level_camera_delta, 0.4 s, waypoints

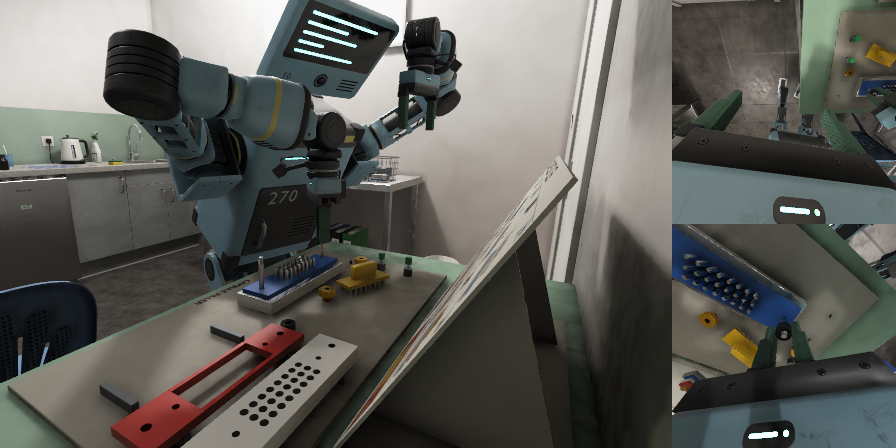R -24 192 719, 1 100 0, -25 0 97, 21. L 204 -40 939, 0 100 0, -71 0 -70, 110. Base. Camera 282, 0 23 97, 100 -2 0

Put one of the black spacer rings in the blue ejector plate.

R500535500500500500479 L500500500
